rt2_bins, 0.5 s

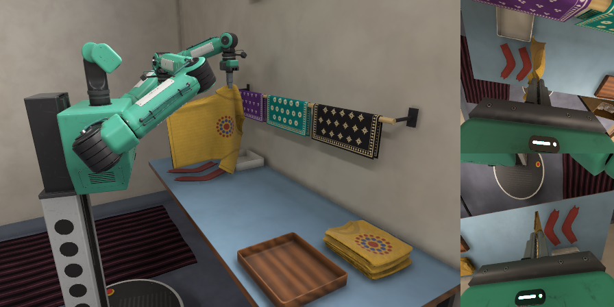R 295 224 408, 0 0 -100, -25 97 0, 4. L 605 303 488, -1 0 -100, 25 -97 0, 3. Base. Camera 278 -1190 637, 20 93 -31, 98 -22 -3

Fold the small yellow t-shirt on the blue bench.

0 128 125 157 128 128 128 254 128 125 158 127 127 128 253 128 128 128
